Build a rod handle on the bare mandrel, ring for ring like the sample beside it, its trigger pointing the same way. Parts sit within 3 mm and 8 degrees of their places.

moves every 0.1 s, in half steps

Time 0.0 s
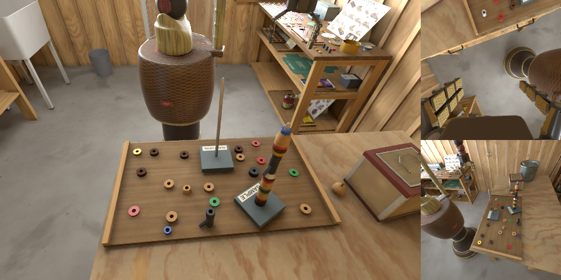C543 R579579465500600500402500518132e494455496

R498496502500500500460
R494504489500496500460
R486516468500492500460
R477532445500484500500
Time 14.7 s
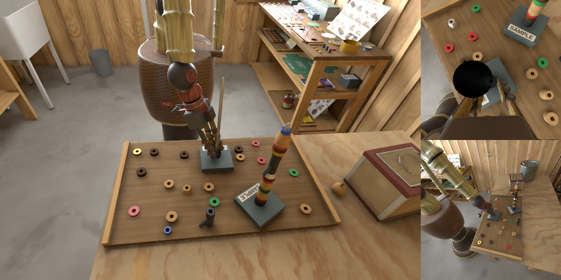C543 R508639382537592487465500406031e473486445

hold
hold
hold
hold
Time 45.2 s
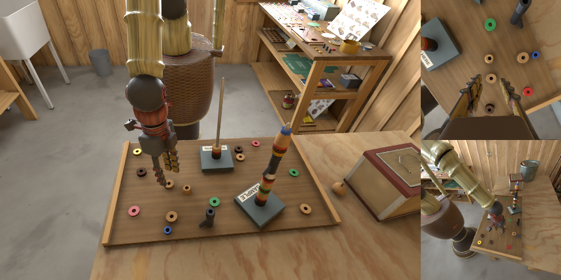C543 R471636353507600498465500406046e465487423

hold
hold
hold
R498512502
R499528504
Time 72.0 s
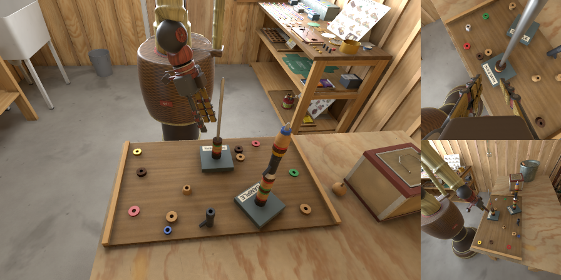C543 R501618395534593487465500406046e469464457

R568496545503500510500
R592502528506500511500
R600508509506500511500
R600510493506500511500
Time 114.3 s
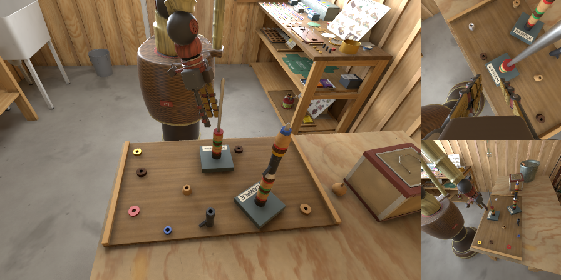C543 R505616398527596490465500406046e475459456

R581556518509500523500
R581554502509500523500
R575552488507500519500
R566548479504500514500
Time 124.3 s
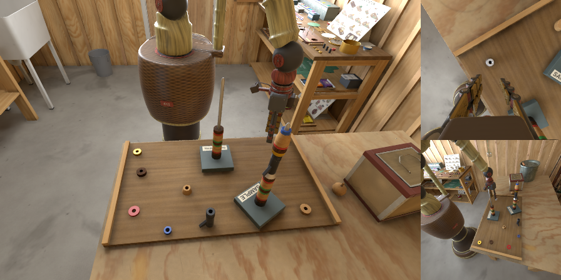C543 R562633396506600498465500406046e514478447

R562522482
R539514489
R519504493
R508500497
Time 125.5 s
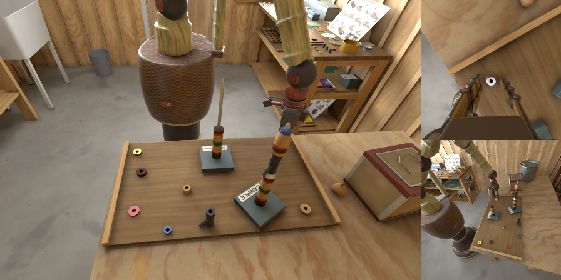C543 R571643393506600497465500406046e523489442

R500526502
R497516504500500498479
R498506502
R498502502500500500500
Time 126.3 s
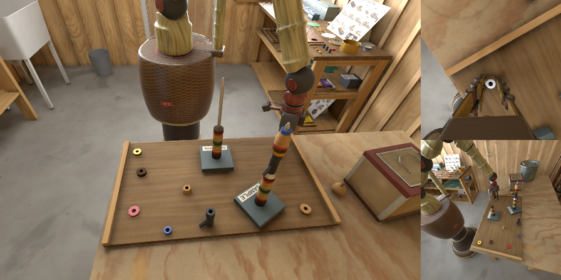C543 R571647393507600498465501406029e525493440

hold
hold
R492476499498500500494
R484450498
R471420498
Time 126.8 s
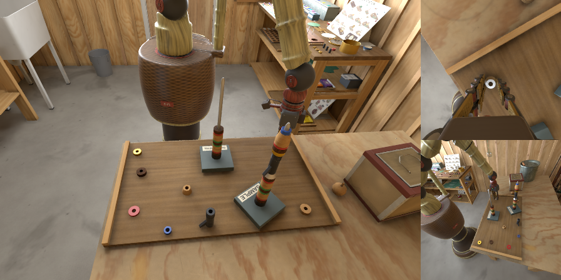C543 R570642393507600497465500406029e522489442

R459406497
R455400494
R451404492
R448406491
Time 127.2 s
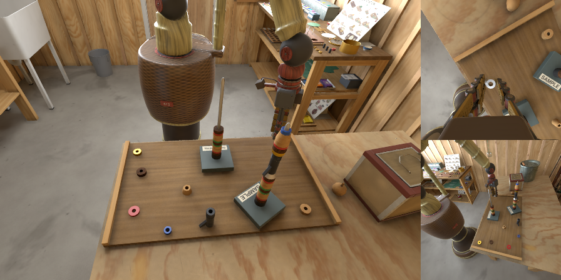C543 R560623391507600497465500406029e511475448

R448406489
R446406489
R444406489
R442408487
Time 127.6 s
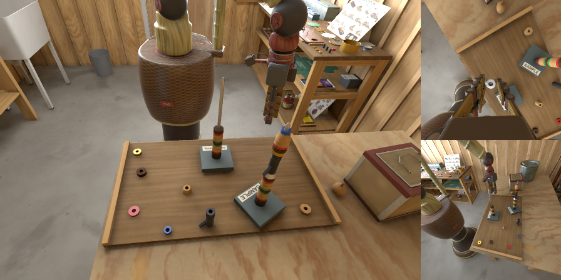C543 R549603389507600497465500406029e499464455

R442410487
R440412488
R438412488500500500500
R436412488
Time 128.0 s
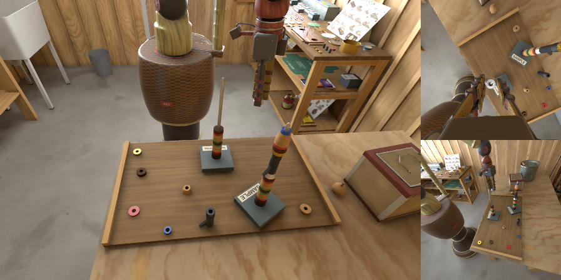C543 R536585386507600497465500406029e487456463

R434414486
R432416487
R432418489
R432420489
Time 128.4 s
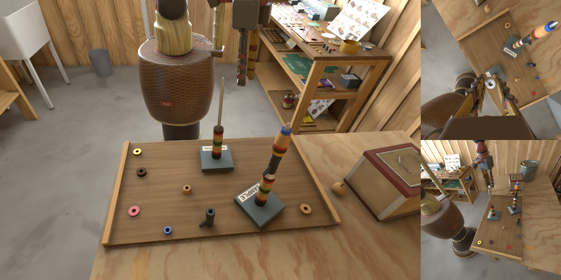C543 R522567383507600497465500406029e478451471

R436428490
R453446494
R469464496
R482478498
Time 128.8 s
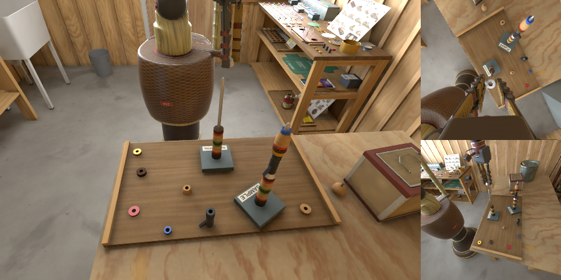C543 R511556381507600497465500406029e473449476

R490488499
hold
R496496503
hold
hold
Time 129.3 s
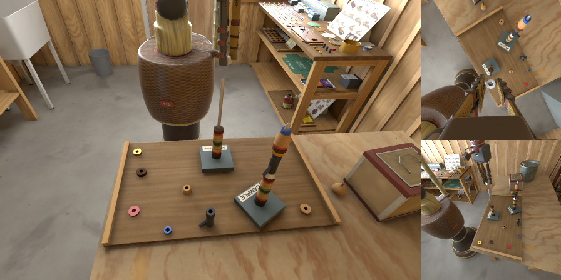C543 R510554381507600497465500406029e473449476

R495518505
R493538505
R495544505
R496534503
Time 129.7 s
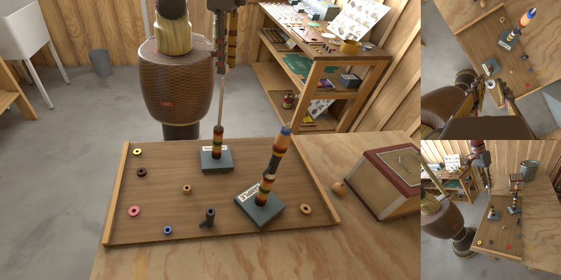C543 R510561381507600497465500406029e474450474

R499526504
R499518504
R499516504
R496518503
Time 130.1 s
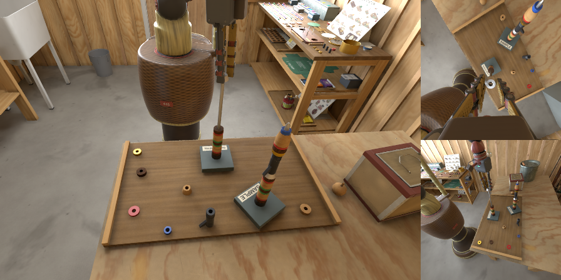C543 R510567381507600497465500406029e474451472

R496526503499500496500
R494536503497500490500
R495556505494500483500
R495574505491500475500
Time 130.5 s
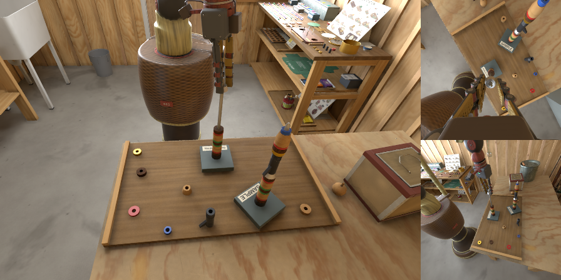C543 R509576381514599495465500406028e474451470

R495588507488500469500
R495592507488500467500e490516451
R495588505489500475500
R497582504492500485500
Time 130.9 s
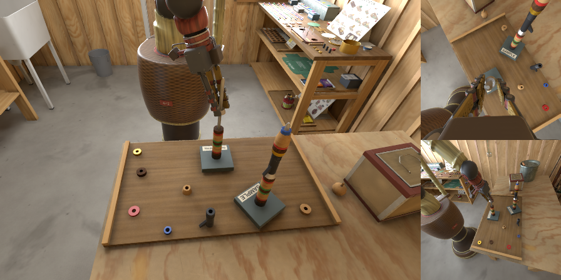C543 R508596381534593488465500406028e471455461

R497566504
R499546504
R499530504
R499518504500500498514
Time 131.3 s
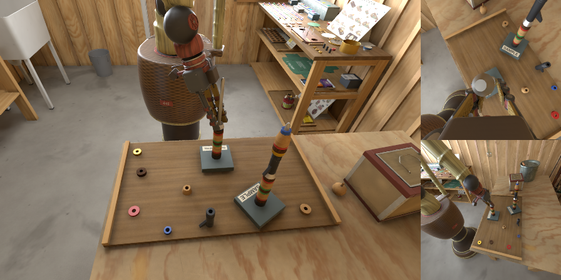C543 R508608381536592486465500406028e472460453

R499508504
hold
hold
hold
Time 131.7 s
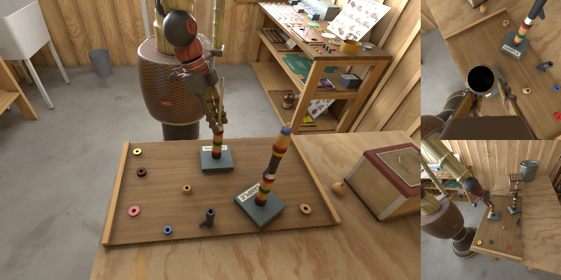C543 R508609382537592487465500406038e472461452

hold
hold
hold
hold
R479482509500500500495
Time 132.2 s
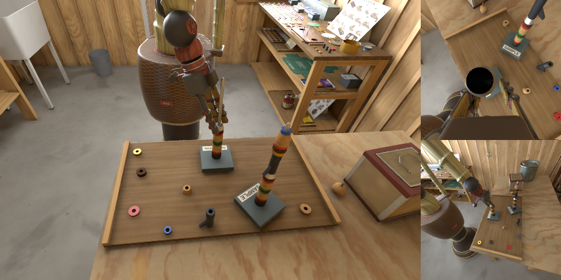C543 R508609382537592486465500406042e472461452

R456468518
R438468520500500502500
R433480513501500504500
R445496483503500508500
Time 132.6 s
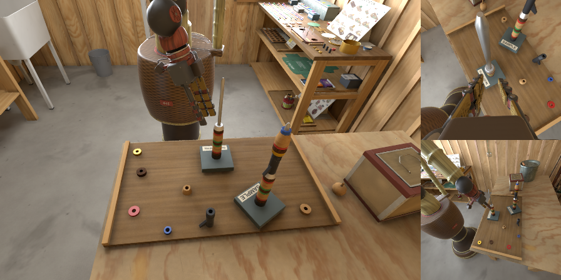C543 R497604385536592486465500406037e466457458

R463508450506500511500
R485518419506500517500
R501522403507500521500
R511524402507500523500
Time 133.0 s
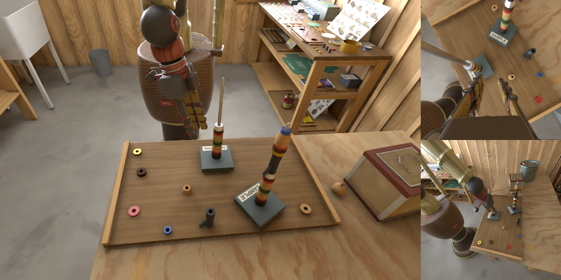C543 R492607369526596491465501406037e468463446

R516524403507500523500
R520526405505502522500
R522530404504502518500
R524532404502500512500
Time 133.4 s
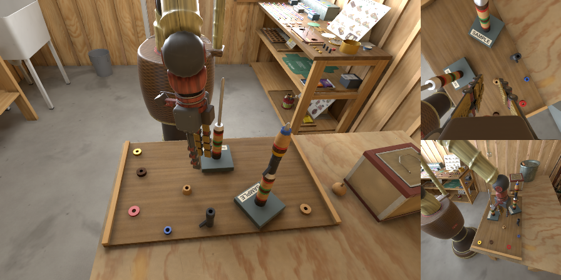C543 R497614347510599497465501406037e476477429

R524534404501500508500
R525536410
R524534418
R519526441
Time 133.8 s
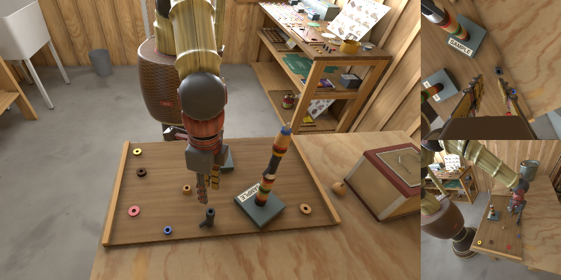C543 R502622327506600499465501406037e481495415

R511516464
R506508483
R501502492
R500500498
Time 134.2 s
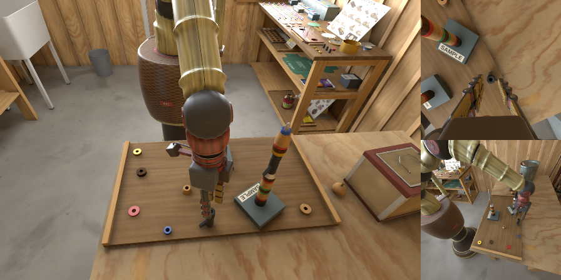C543 R504625321506600498465501406037e482500411

hold
hold
hold
R499512504
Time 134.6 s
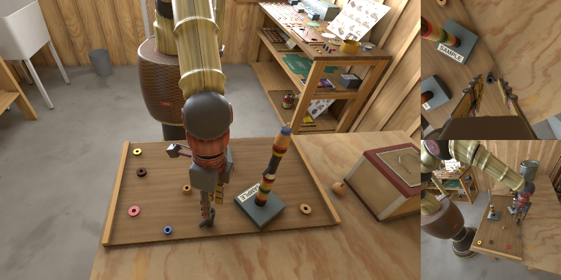C543 R504626321507600498465500406037e482501411

R499526506
R499536506
R499532504
R499524504
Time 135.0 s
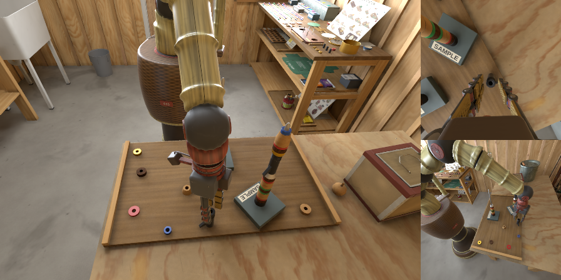C543 R504633321507600498465500406037e482505409

R499514504498500500479
R498506502
R498502502
hold
